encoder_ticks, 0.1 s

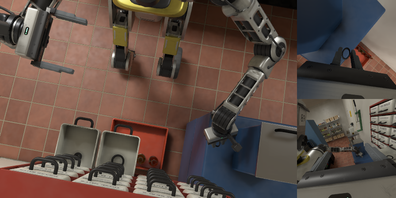R joints 47 31 6 123 -65 82 -5, 334 -120 555, 6 100 -7, 99 -7 -7, 110. L joints 21 49 -32 100 -147 79 57, 472 359 72, 35 18 -92, 46 -89 0, 27. Torso joints 418. Camera 530 82 1206, -16 -2 -99, -18 98 1
2587,2396,2120,3451,1307,2978,1986,110,2282,2608,1687,3180,371,2942,2697,27,418

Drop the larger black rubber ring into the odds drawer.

2587,2396,2120,3451,1306,2978,1986,110,2292,2617,1694,3198,386,2966,2697,26,418
